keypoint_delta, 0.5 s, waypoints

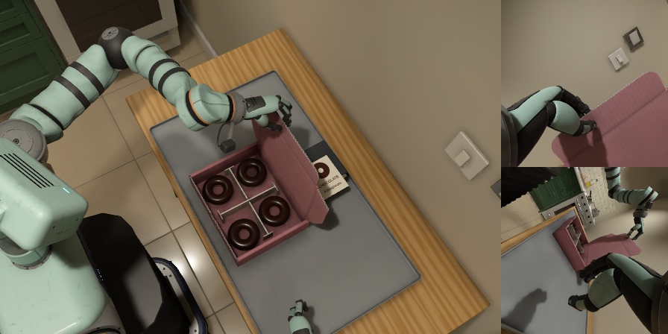R 133 1066 119, 31 89 34, -35 -23 91, 36, tips 12 15 104, 17 63 106, 3 64 105. L 80 884 504, 49 87 -2, -79 43 -45, 7, tips 13 -29 105, 18 -49 106, 3 -49 106. Base. Camera 1192, 1 91 41, 100 -1 0

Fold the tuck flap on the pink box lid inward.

R500500500502501496498499504t500500500i500500500m500500500 L500500500505497503495503497t501488497i499511497m501507498 B500500500
